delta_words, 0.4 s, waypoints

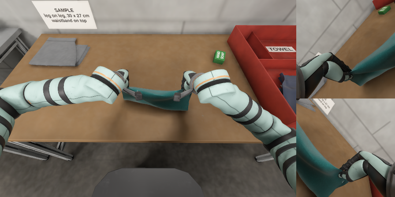R 141 409 317, 0 99 15, -1 -15 99, 0, tips 13 28 105, 18 41 105, 3 41 105. L -86 404 320, 0 99 16, -3 16 -99, 0, tips 13 -29 105, 18 -40 105, 4 -43 106. Base. Head 0 49. Camera 1342, 0 84 55, 100 0 0

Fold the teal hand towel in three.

R up 41 away 34 tipaway 4 close 1t506542475i495473482m501487491 L left 1 up 40 away 34 tipaway 4t506457474i496526483m501515491 B500500500 E501500
